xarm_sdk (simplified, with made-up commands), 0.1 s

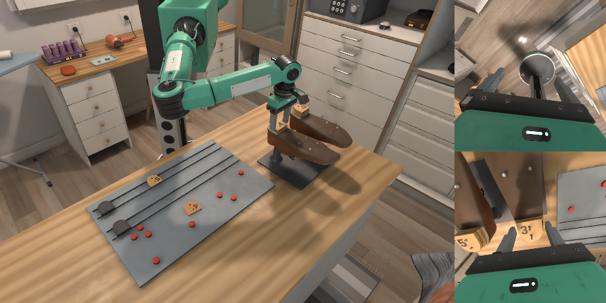R 455 -502 176, 0 0 -100, -64 -77 0, 63. L 416 184 371, 0 0 -100, 0 -100 0, 110. Base. Camera 376 -1391 797, -9 75 -65, 99 12 0
right.set_servo_cartesian([454.7, -502.2, 175.8, 179.8, 0.0, -39.5])
right.set_gripper_position(485)
left.set_servo_cartesian([416.0, 184.2, 370.7, -179.9, -0.1, 0.0])
left.set_gripper_position(850)
base.move(0.0, 0.0, 0.0)

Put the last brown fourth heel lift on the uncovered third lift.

right.set_servo_cartesian([450.1, -507.5, 198.9, 179.9, 0.0, -39.5])
right.set_gripper_position(508)
left.set_servo_cartesian([416.2, 184.2, 370.7, -180.0, -0.1, 0.1])
